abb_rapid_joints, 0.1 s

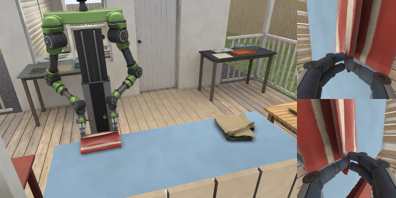R joints -40 -34 103 -8 -61 43, 303 -138 877, 77 0 -64, 64 0 77, 0, tips 0 -5 141, 12 10 146, -12 10 145. L joints -50 -32 102 -9 -64 54, 300 110 877, 77 1 -64, -64 0 -77, 0, tips 0 6 141, 12 -10 146, -12 -9 146. Torso joints 820. Base. Camera 1740 79 1857, -87 19 -45, 23 97 -4
T_ROB_R: MoveAbsJ [-40.5,-34.3,103.3,-7.6,-61.1,43.4], vmax, fine, tool0;
T_ROB_R: g_MoveTo 0.0;
T_ROB_R: Set_thumb [0.0,-4.6,140.7];
T_ROB_R: Set_index [11.5,10.1,145.6];
T_ROB_R: Set_middle [-11.5,10.1,145.2];
T_ROB_L: MoveAbsJ [-50.4,-31.6,102.2,-9.0,-64.3,54.1], vmax, fine, tool0;
T_ROB_L: g_MoveTo 0.0;
T_ROB_L: Set_thumb [0.0,6.3,141.4];
T_ROB_L: Set_index [11.5,-10.0,145.8];
T_ROB_L: Set_middle [-11.5,-9.1,145.8];
Set_torso [820.0];
Set_base [0.0,0.0,0.0];

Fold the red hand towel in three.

T_ROB_R: MoveAbsJ [-48.7,-34.5,97.6,-12.9,-54.2,55.0], vmax, fine, tool0;
T_ROB_R: Set_thumb [0.0,10.7,133.0];
T_ROB_R: Set_index [11.5,-7.3,137.2];
T_ROB_R: Set_middle [-11.5,-6.1,137.0];
T_ROB_L: MoveAbsJ [-58.9,-31.4,96.4,-14.3,-58.5,66.0], vmax, fine, tool0;
T_ROB_L: Set_thumb [0.0,-10.3,132.9];
T_ROB_L: Set_index [11.5,7.8,137.0];
T_ROB_L: Set_middle [-11.5,7.5,137.9];
Set_base [0.1,0.0,0.0];
